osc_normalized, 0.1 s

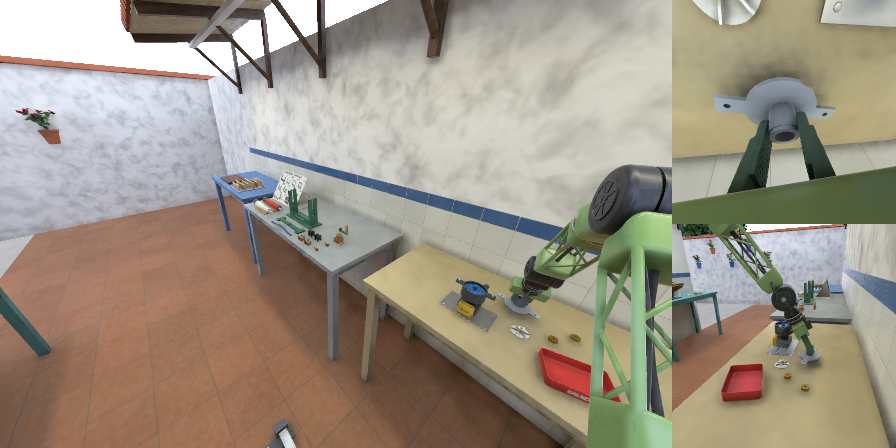R 1015 20 52, 43 2 -90, -3 100 0, 31. Base. Camera 16 247 740, 74 51 -44, 57 -82 0

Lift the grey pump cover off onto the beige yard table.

[-0.004, 0.001, -0.037, 0.000, 0.000, 0.000, 0.51, 0.000, 0.000, 0.000]
